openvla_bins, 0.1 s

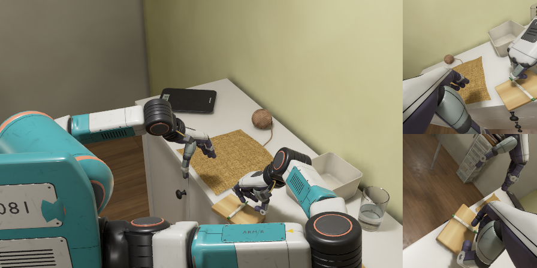R 133 200 1306, 2 83 56, -72 -37 58, 15, tips 16 24 104, 17 71 105, 6 37 86, -9 32 78, -18 32 70. L -5 84 1342, 12 87 48, -65 43 -63, 93, tips 15 10 122, 21 -103 119, 4 -105 123, -13 -106 119, -28 -102 98. Camera 953, -1 -83 -56

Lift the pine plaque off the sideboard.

128 129 128 128 128 128 40 128 124 129 128 132 130 128 128 130 128 128 129 127 128 129 141 139 128 127 135 131 255 128 128 128 128 128 128 128 128 128 128 128 128 128 128 128
